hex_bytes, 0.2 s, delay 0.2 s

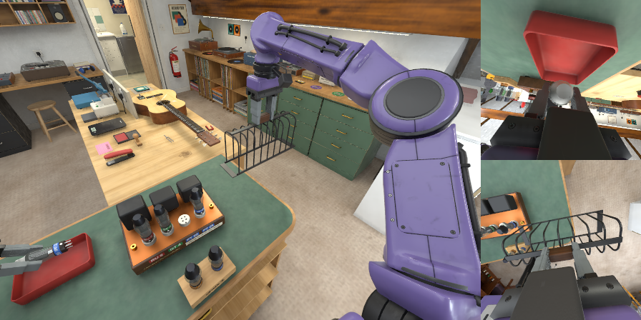R 68 273 541, 1 100 0, 81 0 58, 44. L -570 553 246, 58 69 43, -59 0 81, 43. Base. Camera 645, 0 63 77, 100 0 0

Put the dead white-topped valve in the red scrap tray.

800800800800800800A4D8067FC7FE800800800A5C800800800
